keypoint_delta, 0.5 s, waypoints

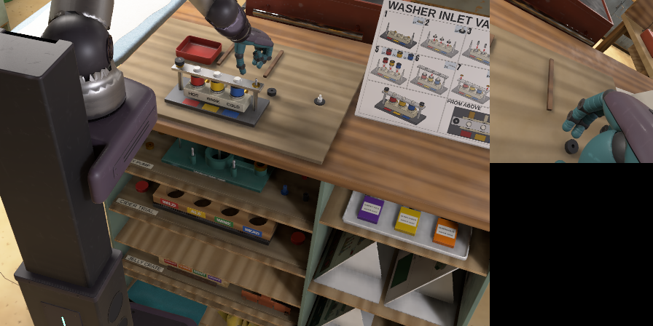R 40 875 1304, 0 100 1, 73 -1 69, 34, tips 15 22 125, 24 71 125, 7 71 126, -10 40 66, -21 39 60. Base. Camera 1856, 2 68 73, 100 -3 0

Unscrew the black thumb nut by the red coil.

R423466496492499547510500448t500500500i500500500m500500500r500500500l500500500 B500500500
